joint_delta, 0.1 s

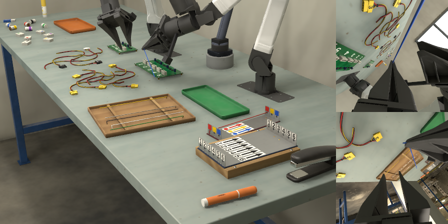R joints 33 21 78 54 65 -3, 383 -10 967, 11 57 -81, -69 64 35, 30. L joints 49 -16 147 -17 75 -68, 315 0 947, 38 -84 -39, 58 -11 80, 1. Camera 1158 1429 1406, -50 -78 -38, -83 55 -3

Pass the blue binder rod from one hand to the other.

R452433586455536510500 L437480500517493538499
